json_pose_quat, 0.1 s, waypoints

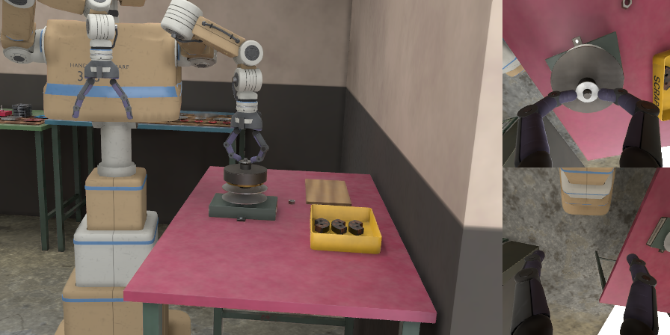R 284 7 280, 0 0 -100, 0 100 0, 126, tips 0 -74 146, 0 74 147. L 304 407 150, 0 0 -100, 47 88 0, 29, tips 0 25 130, 0 -21 131. Base. Camera 1871 270 513, -97 10 -23, 9 100 3
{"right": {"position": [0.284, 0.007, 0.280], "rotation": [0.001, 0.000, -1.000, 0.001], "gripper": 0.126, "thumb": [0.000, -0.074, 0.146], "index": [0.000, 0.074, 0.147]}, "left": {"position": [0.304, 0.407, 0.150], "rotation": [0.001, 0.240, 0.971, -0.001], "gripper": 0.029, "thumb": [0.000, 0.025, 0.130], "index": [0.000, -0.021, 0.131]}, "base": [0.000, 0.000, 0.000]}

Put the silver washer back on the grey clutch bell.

{"right": {"rotation": [0.000, 0.000, -1.000, 0.000]}, "left": {"position": [0.305, 0.408, 0.144], "gripper": 0.012, "thumb": [0.000, 0.022, 0.129], "index": [0.000, -0.015, 0.129]}, "base": [-0.001, 0.000, 0.000]}
